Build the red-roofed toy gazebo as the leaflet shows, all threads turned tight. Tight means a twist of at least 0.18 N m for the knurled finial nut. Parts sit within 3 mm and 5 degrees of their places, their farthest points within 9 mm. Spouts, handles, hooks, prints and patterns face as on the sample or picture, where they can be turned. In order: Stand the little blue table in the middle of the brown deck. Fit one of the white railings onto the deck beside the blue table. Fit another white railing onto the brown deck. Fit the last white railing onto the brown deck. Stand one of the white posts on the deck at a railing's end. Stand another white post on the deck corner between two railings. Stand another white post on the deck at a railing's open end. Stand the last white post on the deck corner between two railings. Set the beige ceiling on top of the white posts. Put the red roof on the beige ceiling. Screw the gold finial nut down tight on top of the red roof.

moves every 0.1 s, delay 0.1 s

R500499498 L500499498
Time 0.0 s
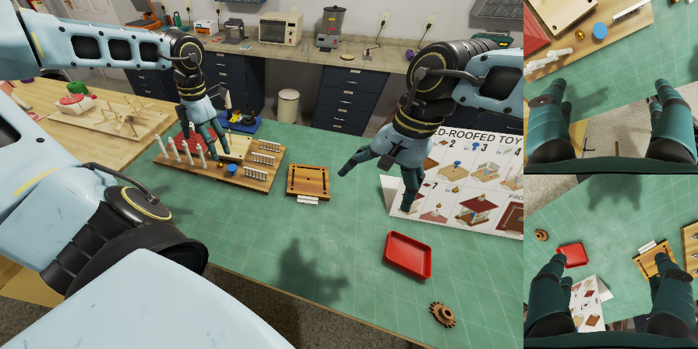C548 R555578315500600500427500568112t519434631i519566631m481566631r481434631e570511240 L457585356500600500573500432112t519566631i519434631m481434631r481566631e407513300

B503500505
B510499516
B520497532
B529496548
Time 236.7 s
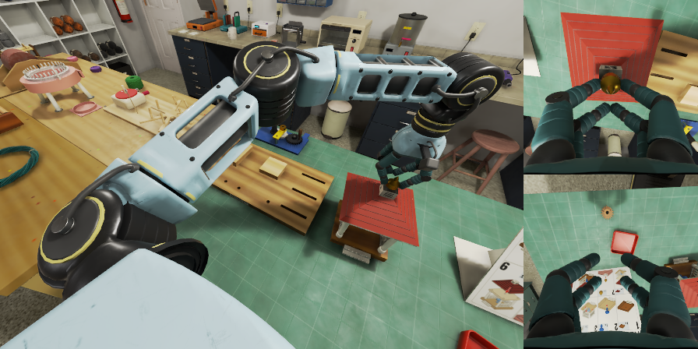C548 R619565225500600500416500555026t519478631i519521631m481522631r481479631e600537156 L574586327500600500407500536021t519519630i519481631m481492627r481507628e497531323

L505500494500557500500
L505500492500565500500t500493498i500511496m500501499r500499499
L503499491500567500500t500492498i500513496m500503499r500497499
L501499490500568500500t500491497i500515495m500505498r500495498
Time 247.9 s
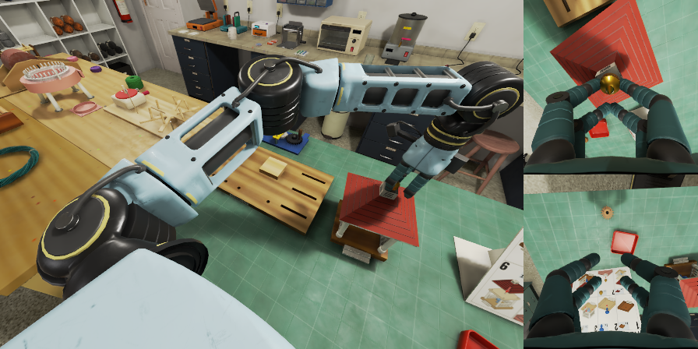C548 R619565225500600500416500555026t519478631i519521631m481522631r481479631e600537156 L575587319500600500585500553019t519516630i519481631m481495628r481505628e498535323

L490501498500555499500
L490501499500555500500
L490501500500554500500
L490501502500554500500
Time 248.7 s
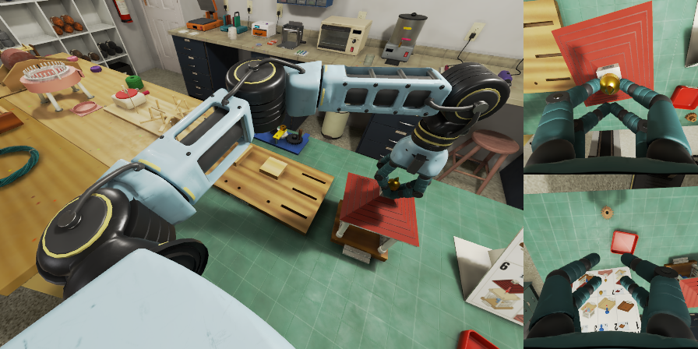C548 R619565225500600500416500555026t519478631i519521631m481522631r481479631e600537156 L570587319500600500577500436019t519516630i519481631m481495628r481505628e494537327

L496501503500528500500
L496501503500527500500
L496501504500527500500
L496502504500527500500
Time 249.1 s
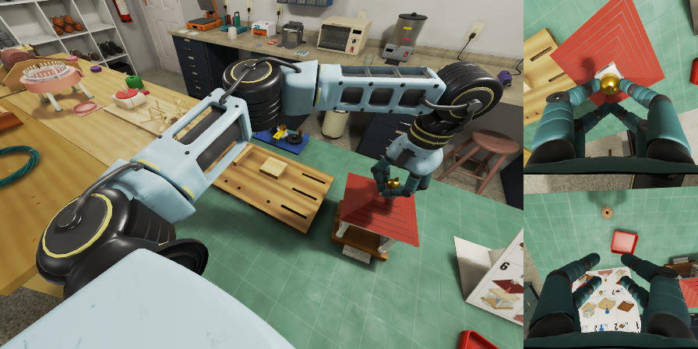C548 R619565225500600500416500555026t519478631i519521631m481522631r481479631e600537156 L569587320500600500550500414019t519516630i519481631m481495628r481505628e492537328

L497502504500527500500
L497502504500527500500
L498502504500526501500
L498502504500526501500
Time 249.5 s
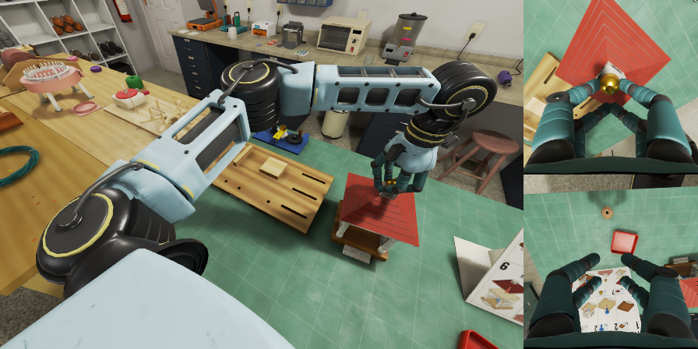C548 R619565225500600500416500555026t519478631i519521631m481522631r481479631e600537156 L568587322501600500520500402018t519516630i519481631m481495628r481505628e491538329

L498502504499525501500
L498502503499518500500
hold
L499502500500503500500
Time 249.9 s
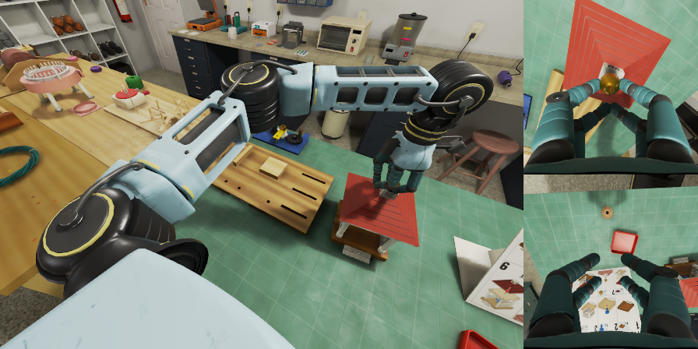C548 R619565225500600500416500555026t519478631i519521631m481522631r481479631e600537156 L568587323500600500494500400018t519516630i519481631m481495628r481505628e491539329

hold
hold
L499502501500508500500
L499502503500516500500
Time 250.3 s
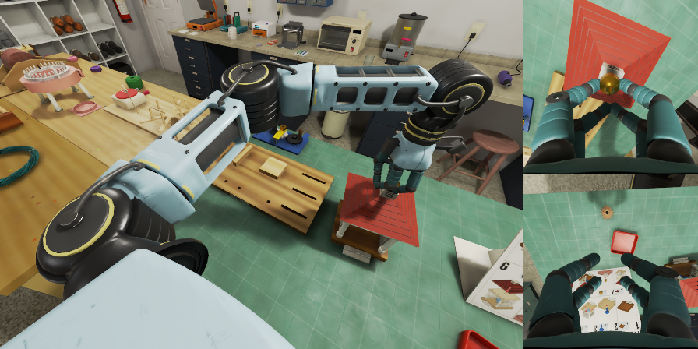C548 R619565225500600500416500555026t519478631i519521631m481522631r481479631e600537156 L568587323500600500492500400018t519516630i519481631m481495628r481505628e491539329

L499502504500523500500
L499502504500525501500
L500502504500525501500
L500502503500524501500
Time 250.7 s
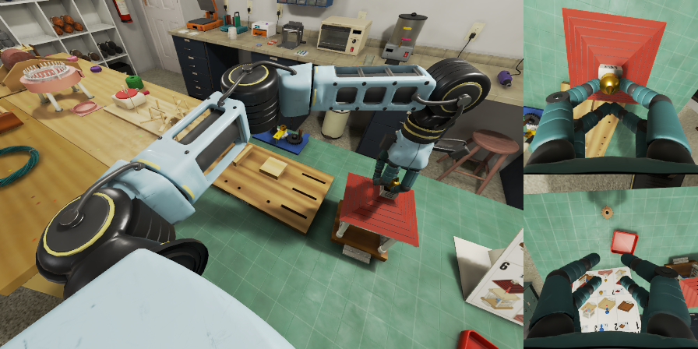C548 R619565225500600500416500555026t519478631i519521631m481522631r481479631e600537156 L568587324500600500467500406018t519516630i519481631m481495628r481505628e491539329

L500502502500517500500
L499502501
hold
hold
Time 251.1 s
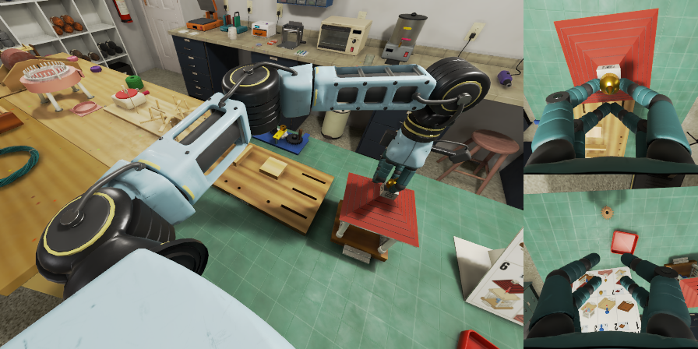C548 R619565225500600500416500555026t519478631i519521631m481522631r481479631e600537156 L568587325501600500450500413018t520516630i519481631m481495628r481505628e492539329

hold
L499502501500505501500i501532483r500478486
L499502501500510501500i501532483
L500502502500514500500i501532483
L500502502500515500500i501532483
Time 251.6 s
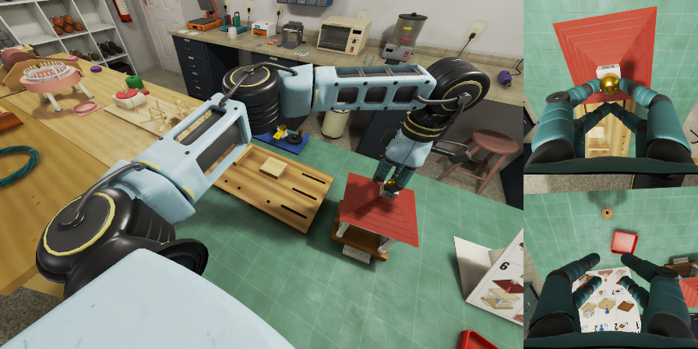C548 R619565225500600500416500555026t519478631i519521631m481522631r481479631e600537156 L568587325500600500446500416018t520516630i519481631m481495628r481505628e492540329

Li502532483
Li502532483
Lt498480491i502532483
L499501500500501500500i502532483
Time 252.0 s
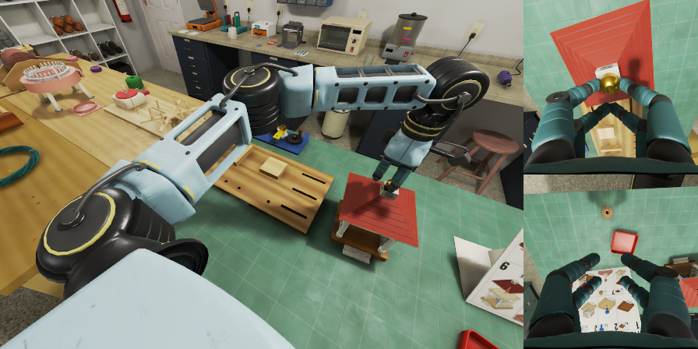C548 R619565225500600500416500555026t519478631i519521631m481522631r481479631e600537156 L569587326500600500436500423018t520516630i519481631m481495628r481505628e492540329

Li502532483
Li502532483
Li502532483
Li502532483
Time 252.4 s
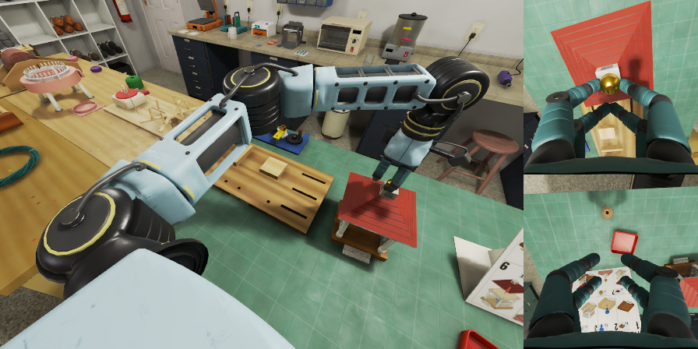C548 R619565225500600500416500555026t519478631i519521631m481522631r481479631e600537156 L569587326501600500435500424018t519516630i519481631m481495628r481505628e492540329

L498502499500493501500i502532483
L497502497500481501500i502532483
L496501497500477500500t500490496i501517494m500512494r500488494
L497500497500483500500t501500500i500500501m500499500r500499500
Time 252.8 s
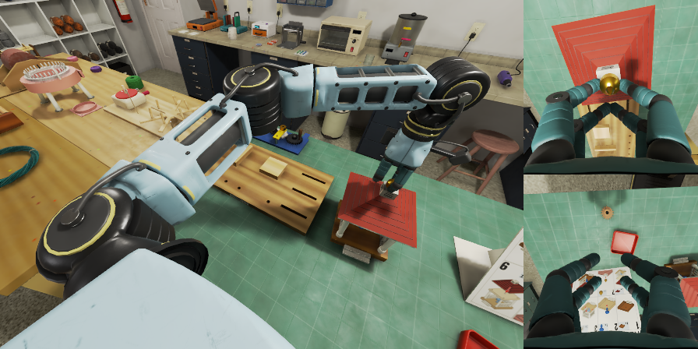C548 R619565225500600500416500555026t519478631i519521631m481522631r481479631e600537156 L568587325500600500444500417019t518516630i519481631m481495628r481505628e492540329

Lt501502500i500498500m500498500r500502500
Lt500504500i500496500m500496500r500504500
Lt500510500i500490499m500486501r500516501
L498500500t500517500i500485499m500480502r500521502
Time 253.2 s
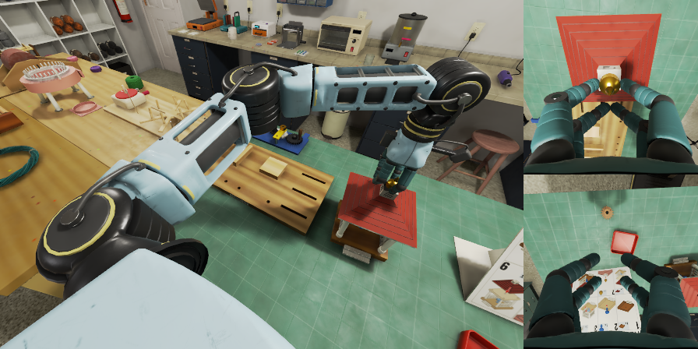C548 R619565225500600500416500555026t519478631i519521631m481522631r481479631e600537156 L568587325500600500453500412026t519520630i519478631m481491629r481508629e492540329

Lt500510501i500490500m500481502r500520502
Lt500504500i500497500m500487501
L498499500
Lr500504500
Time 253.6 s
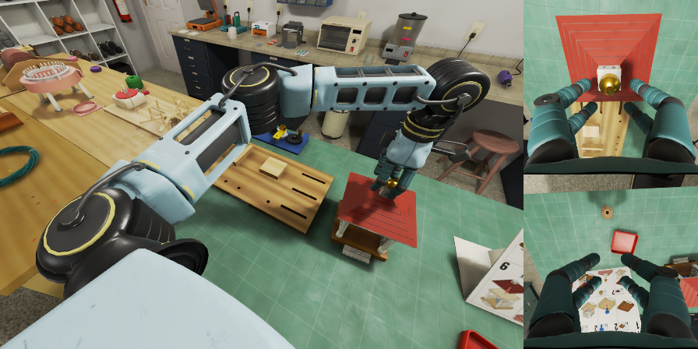C548 R619565225500600500416500555026t519478631i519521631m481522631r481479631e600537156 L568587325500600500453500411048t519531631i519468631m481472631r481528631e491540329

Lm500498500r500502500
L499500501
hold
hold
hold
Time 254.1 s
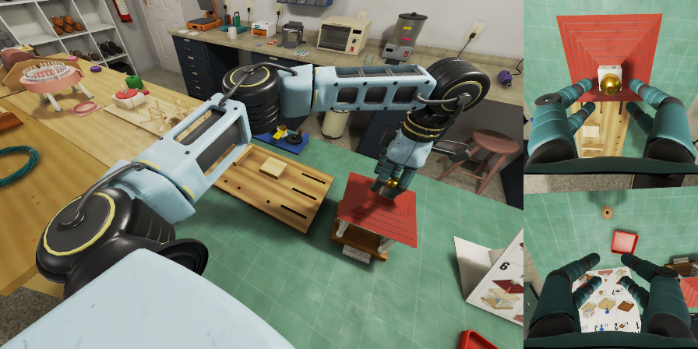C548 R619565225500600500416500555026t519478631i519521631m481522631r481479631e600537156 L568587325500600500454500411046t519531631i519469631m481470631r481530631e491540329

L499499499500503500500
L500499499500507500500
L500500498500511500500
L501500499500513500500
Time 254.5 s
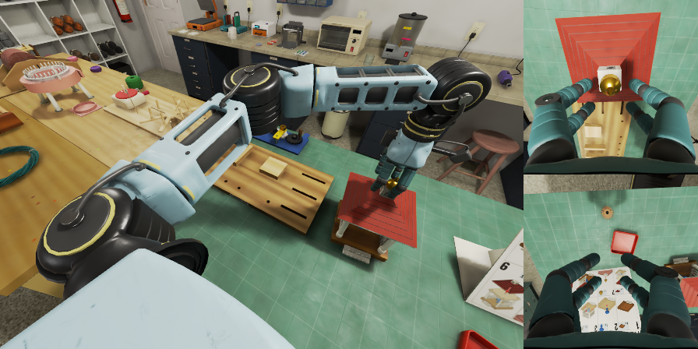C548 R619565225500600500416500555026t519478631i519521631m481522631r481479631e600537156 L568587325500600500449500414046t519531631i519469631m481470631r481530631e492540329

L501500499500514500500
L501500499500514500500
L501500498500513500500
L501500498500513499500
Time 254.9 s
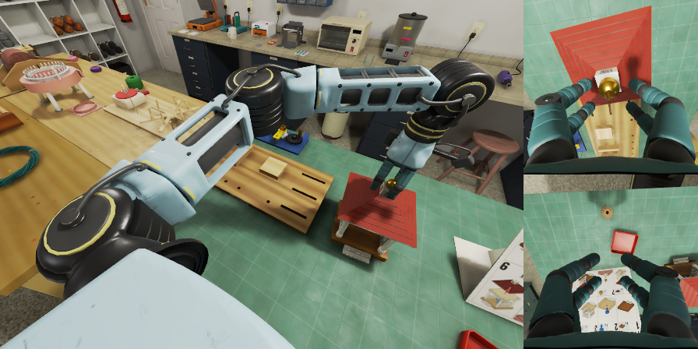C548 R619565225500600500416500555026t519478631i519521631m481522631r481479631e600537156 L569587324500600500436500423046t519531631i519469631m481470631r481530631e493540328

L502499499500513499500
L501499499500514499500
L501500499500514500500
L501500498500514500500
